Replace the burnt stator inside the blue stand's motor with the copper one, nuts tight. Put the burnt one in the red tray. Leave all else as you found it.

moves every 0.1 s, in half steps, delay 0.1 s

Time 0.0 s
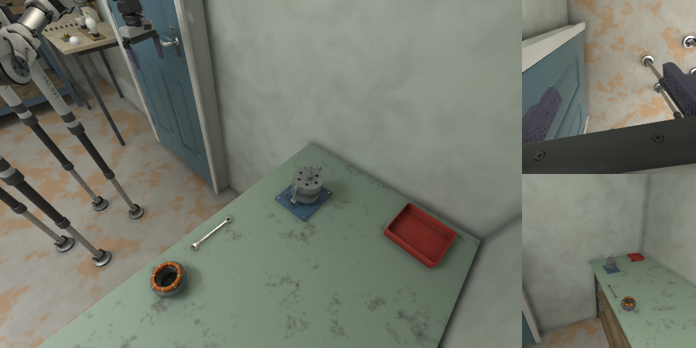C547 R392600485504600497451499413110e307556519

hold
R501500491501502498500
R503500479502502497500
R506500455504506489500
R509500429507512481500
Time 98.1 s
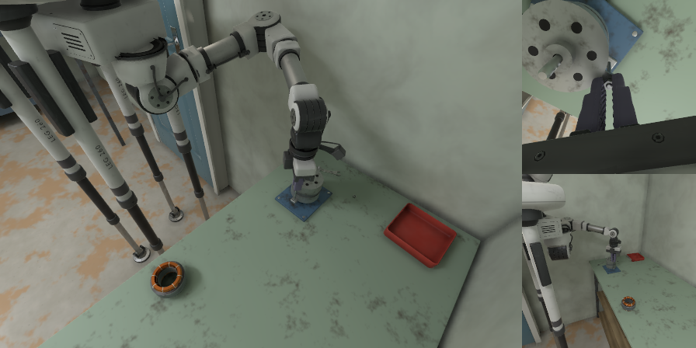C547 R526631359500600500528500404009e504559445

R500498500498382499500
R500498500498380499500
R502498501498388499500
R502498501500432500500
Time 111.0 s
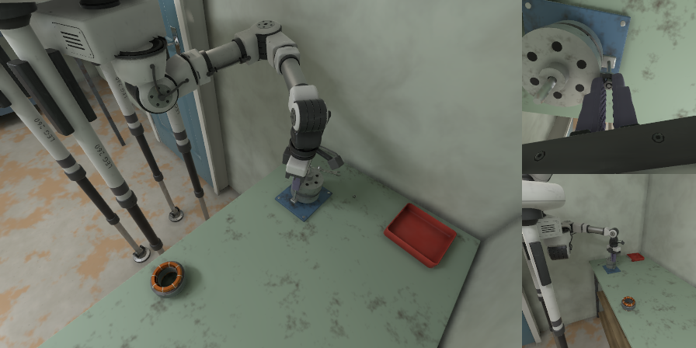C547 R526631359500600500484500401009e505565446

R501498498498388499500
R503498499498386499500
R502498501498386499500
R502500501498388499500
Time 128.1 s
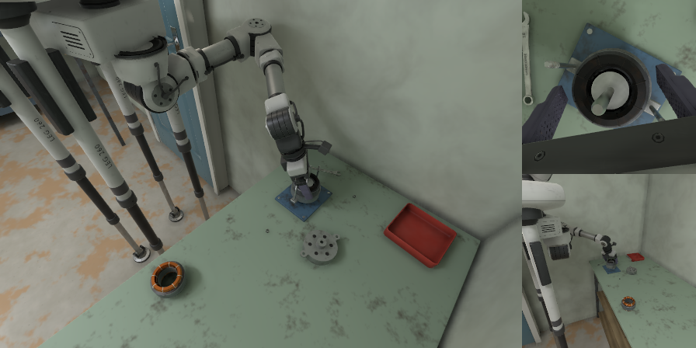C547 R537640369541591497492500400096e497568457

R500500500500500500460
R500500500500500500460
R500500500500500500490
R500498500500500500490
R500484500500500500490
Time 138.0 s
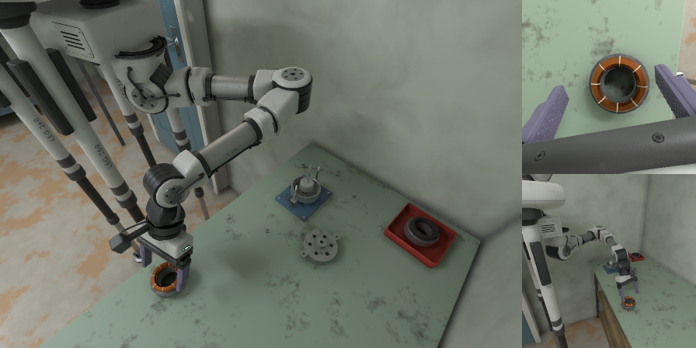C547 R447639300480592465413500550094e519574386

hold
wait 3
R496506502500500500504
R490516506
R490530506499500502500
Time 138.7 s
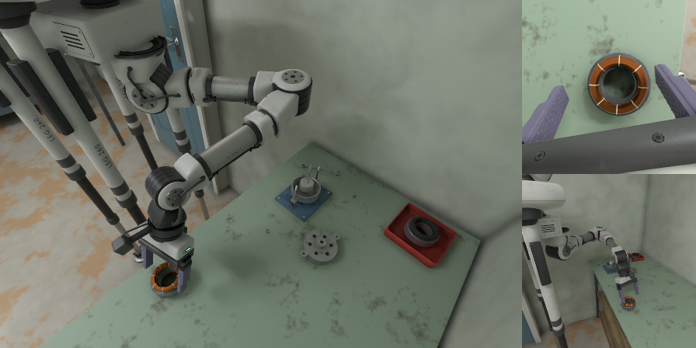C547 R447640300480591465413500549094e520575386

R495538504
R499534502
R500526500
R500514500
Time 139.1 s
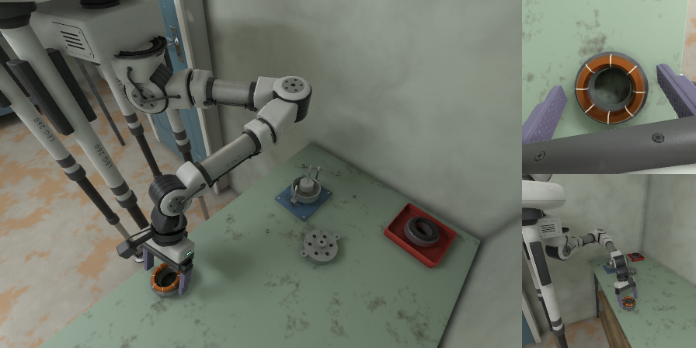C547 R445648301480591464413500549098e519580385

hold
hold
R500500500500500500460
R500500500500500500460
R500500500500500500460
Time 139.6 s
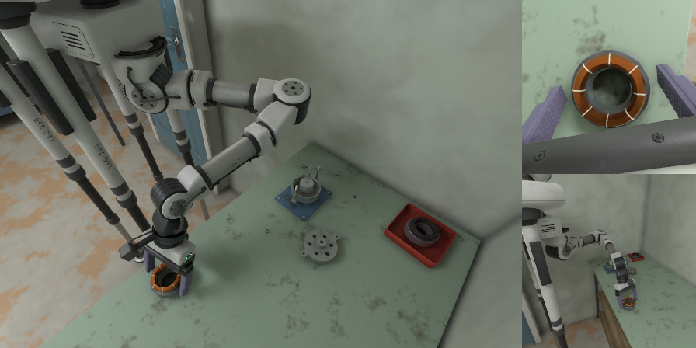C547 R445649301480591464413500549094e519581385

R500500500500500500460
R500500500500500500460
R500500500500500500490
R500498500500500500490
R502486501500498500490
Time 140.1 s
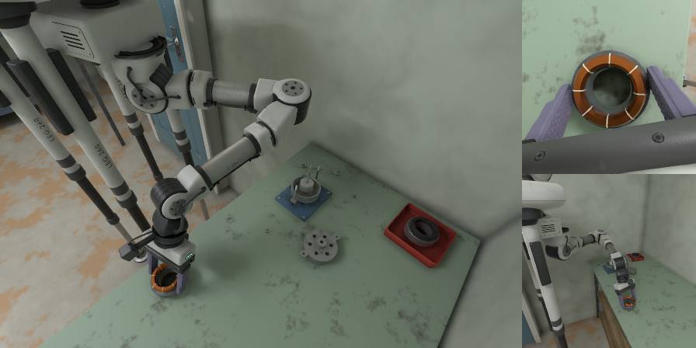C547 R445649301480591464413500549079e519581385

R507466504502494501500
R527442521506484501500
R553426540509472501500
R573426553512460500500
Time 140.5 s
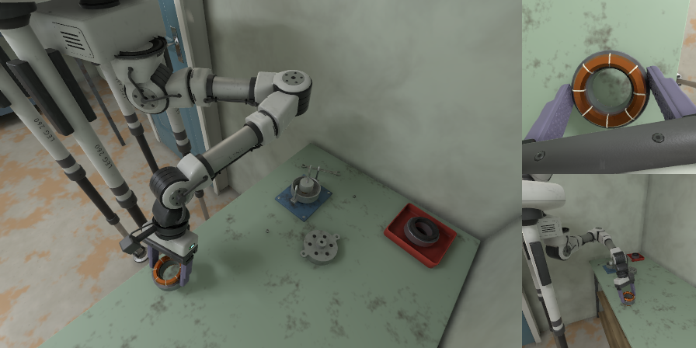C547 R449641304482592466409498541079e520576388

R583432560513452501500
R590440564515444502500
R593446567514440499500
R596450570513436498500
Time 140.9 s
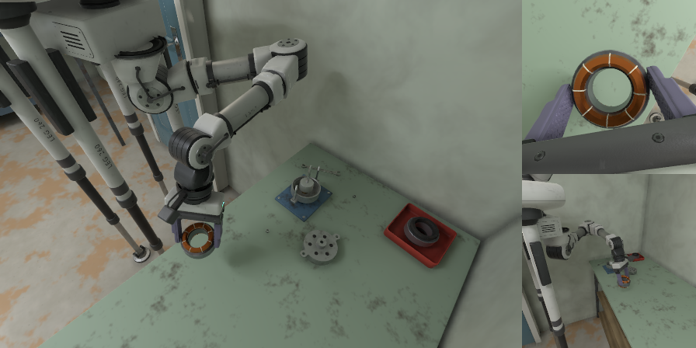C547 R468627317494596471400495505079e519565408

R597452571509432496500
R597454571509428493500
R597456571507426492500
R599460572502428492500
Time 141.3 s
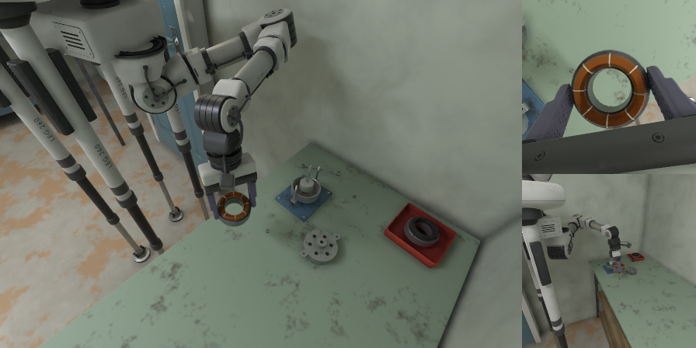C547 R488618333510597480411500455079e512554428

R601462573499430490500
R602464574497432489500e453478568
R600466575495434488500e467516560
R600472575494440487500e471526557
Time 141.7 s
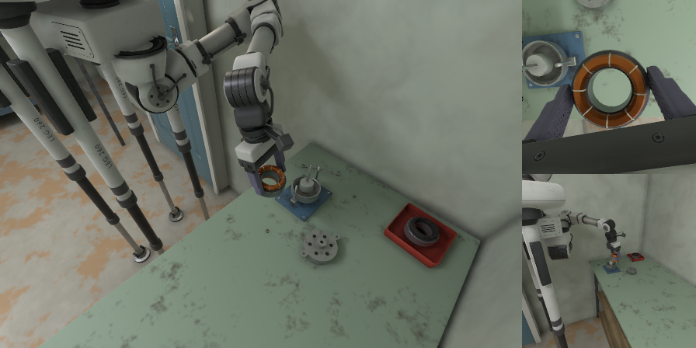C547 R510610348525596488446504416079e501548443

R601478576492446486500
R600490575492452486500
R589506569493460489500
R561534545495474492500
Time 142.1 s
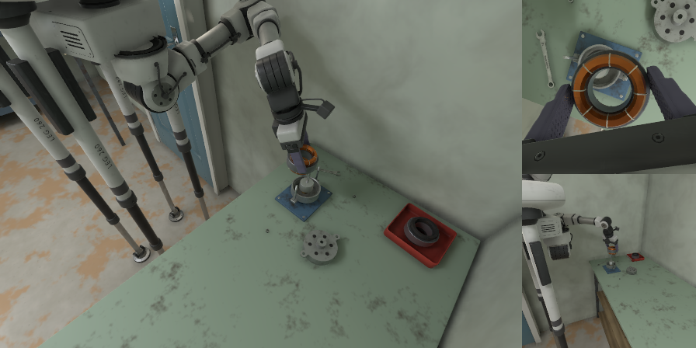C547 R531608364538592495482502402079e494551455

R529558522496486495500
R508570507
R501572503
R498558499
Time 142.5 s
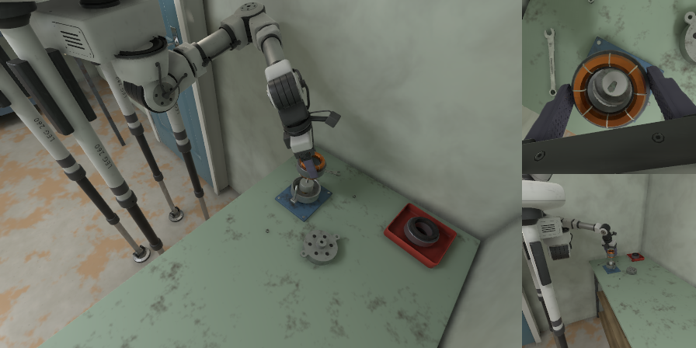C547 R537621369541591496491500400079e493558458

R498538499
R498518499
hold
hold
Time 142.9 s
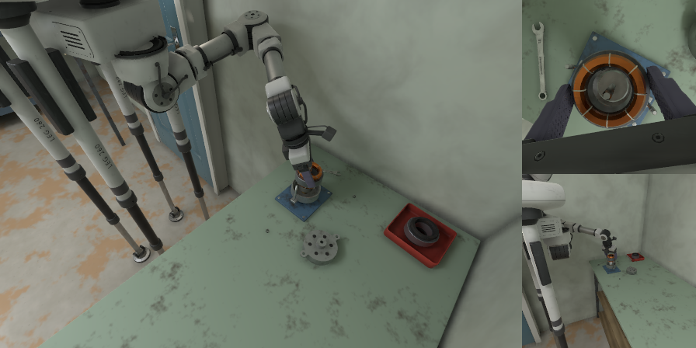C547 R537629369541591496491500400079e495562458

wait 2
R497500501501500498500
R497504501
R498506499
R498506499
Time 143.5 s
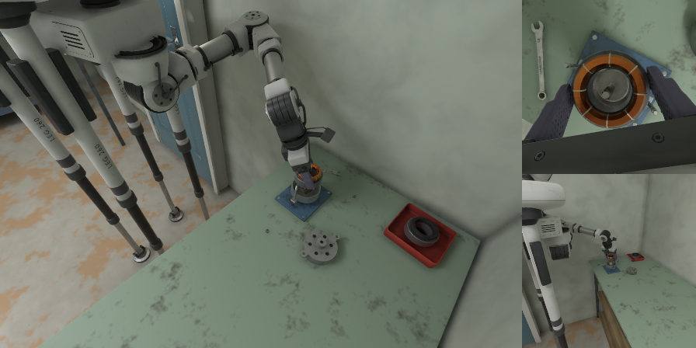C547 R537630369541591497491500400079e495563458

R500506500
R499508502
R499508502
R497506501
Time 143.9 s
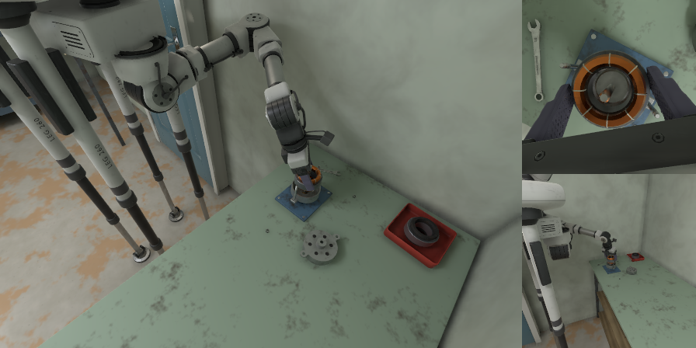C547 R537632369541591497491500400079e496564458

R498506499
R498508499
R500508500
R500506500
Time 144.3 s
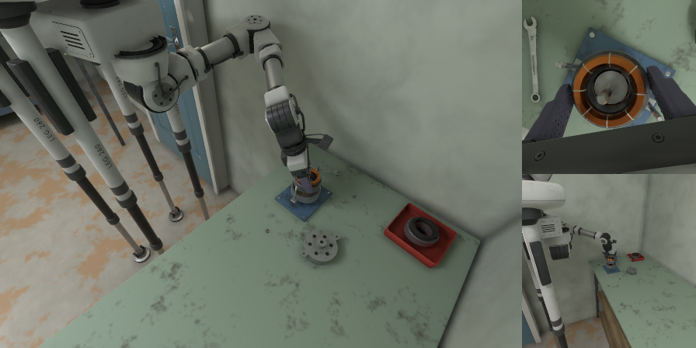C547 R537635369541591497491500400079e496565458

R500506500
R497508501
R497508501
R499506502
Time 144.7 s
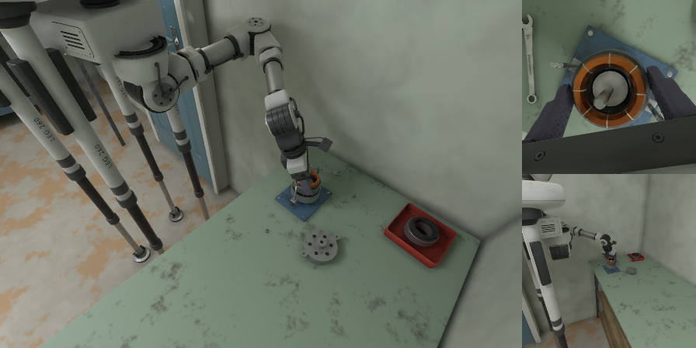C547 R537637369541591497491500400079e496567458

R500506500
R500508500
R498508499
R497506501
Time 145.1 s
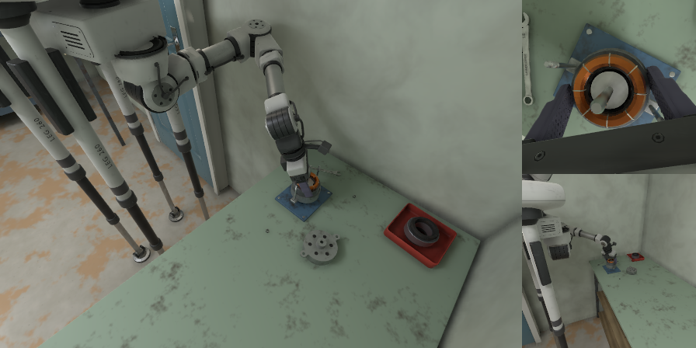C547 R537640369541591497491500400079e497569457

R499506502
R499508502
R500496500
hold
hold
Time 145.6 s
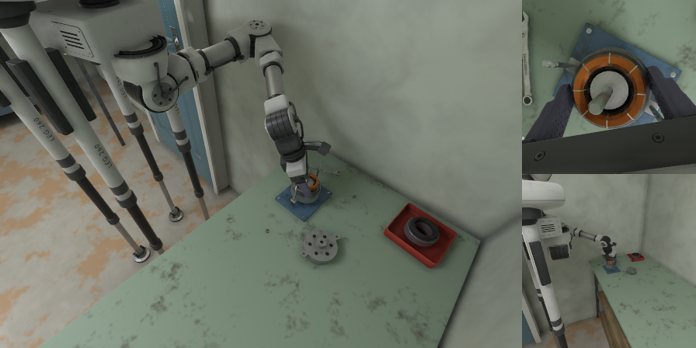C547 R537640369541591497491501400079e497569457

hold
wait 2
R499500502500500500513
hold
hold
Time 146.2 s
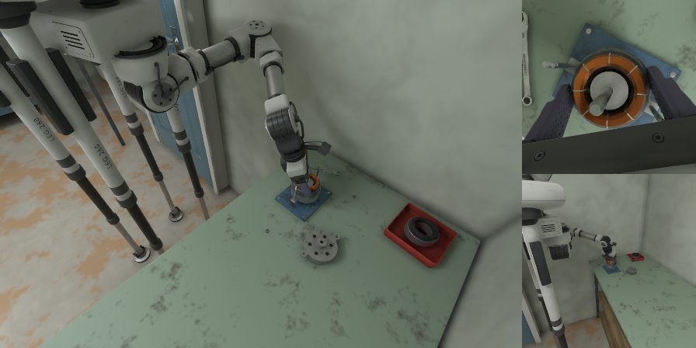C547 R537640369541591497491500400079e497569457

hold
hold
hold
R498498499
R498486499
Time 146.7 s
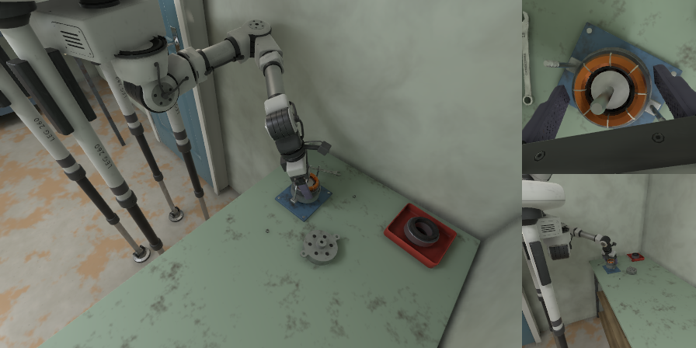C547 R537640369541591497491500400092e497569458

R500466500
R501440498
R501418494500504500500
R504408474499510502500
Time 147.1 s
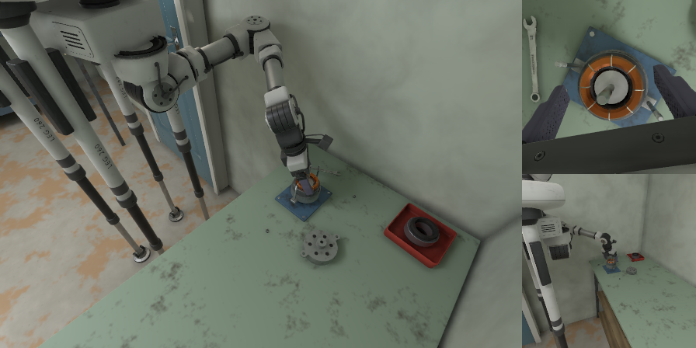C547 R537633369541591497491500400092e496565458

R507414448499518502500
R509446417499524502500
R510484397500528500500
R511516390500530500500
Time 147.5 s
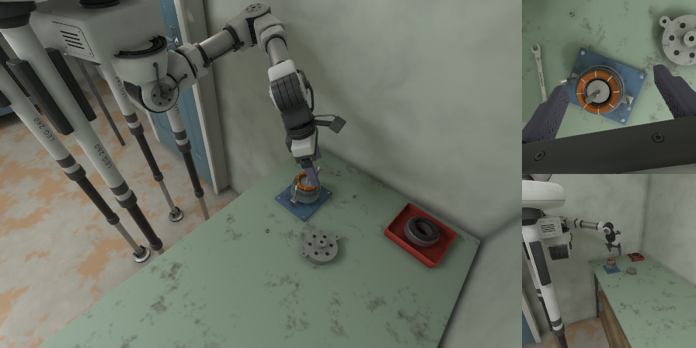C547 R538616355539592490476500403092e502557447

R512538393500532500500
R511556402501530498500
R510570413501528498500
R508578431498524499500
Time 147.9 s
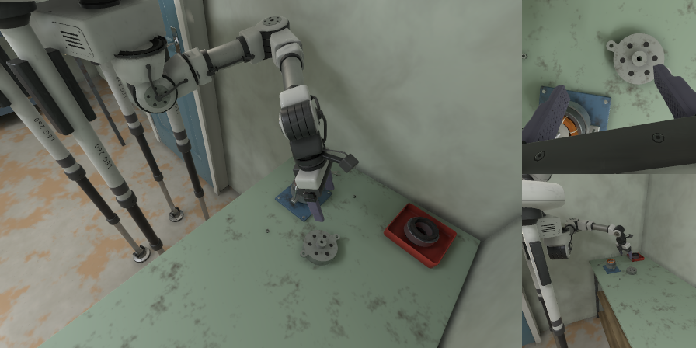C547 R540623335536592483457500410092e511561434

R506578450498518499500
R503560476
R500540493498504499500
R498518499
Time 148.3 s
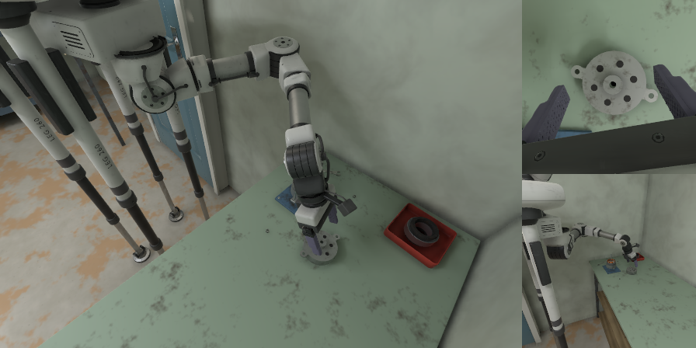C547 R542638324534592478446500416092e516571425

hold
R502500501
hold
hold
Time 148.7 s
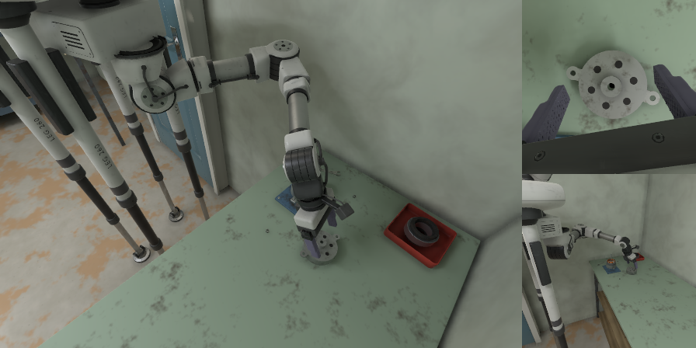C547 R542640323534591477445500417092e516572425

R500502500501500498460
R500514500501498498460
R500526500500498500460
R500532500500498500460
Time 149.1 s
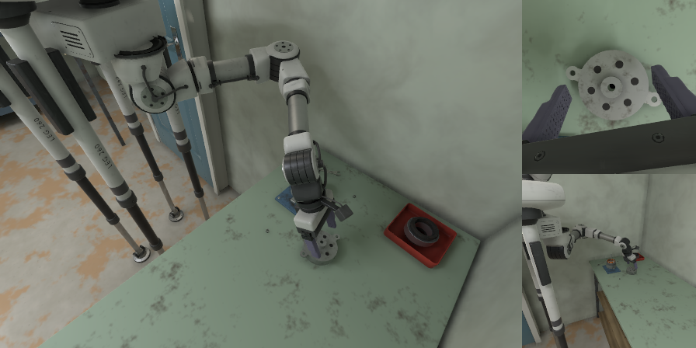C547 R542642323535591478446500416080e516573425

R500530500502500501473
R500518500
R502506501500500500500
hold
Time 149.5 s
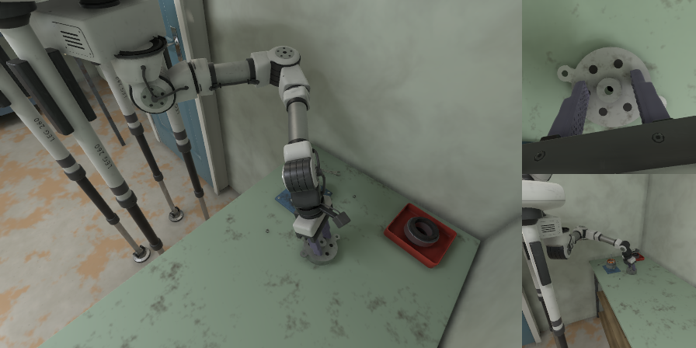C547 R542648323534591479446501416046e516576424

R500500500
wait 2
R500500500500500500460
R500500500500500500460
R500500500500500500460
hold
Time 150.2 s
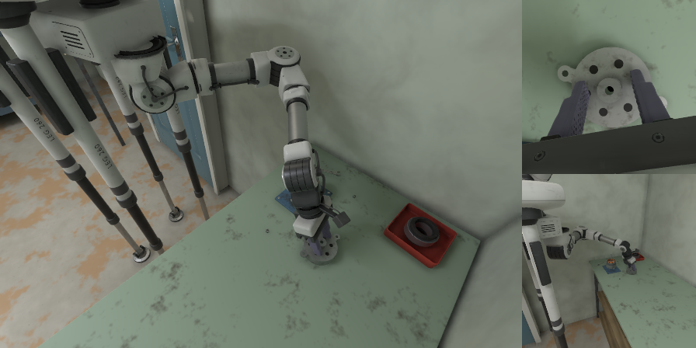C547 R542648323534591478446501416042e516576424

R500500500500500500466
hold
R500492500
R500478500
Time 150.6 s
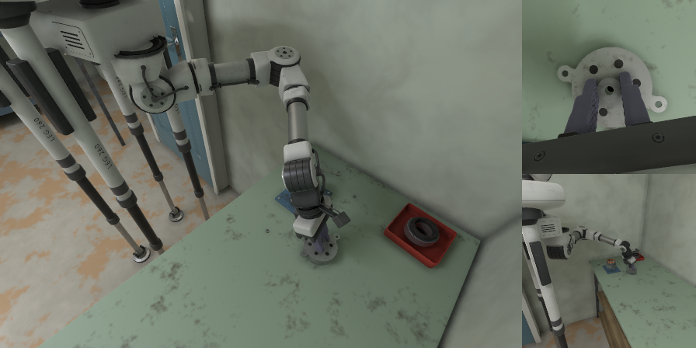C547 R542648323534591478446501416024e516576424

R500452507500496500500
R499422518500492500500
R495406532500488500500
R494402550500484500500
